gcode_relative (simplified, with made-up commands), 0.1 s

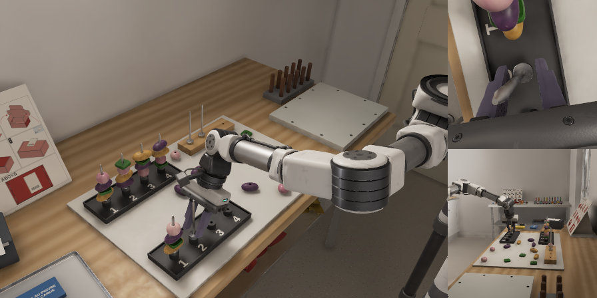R 680 309 885, 9 42 -90, 98 -21 0, 30. Base. Camera 304 924 1643, 36 -73 -58, -88 -47 5

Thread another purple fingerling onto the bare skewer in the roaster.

G91 G1 X-0.8 Y-1.9 Z2.1 A0.0 B0.0 C-0.2 S30.0
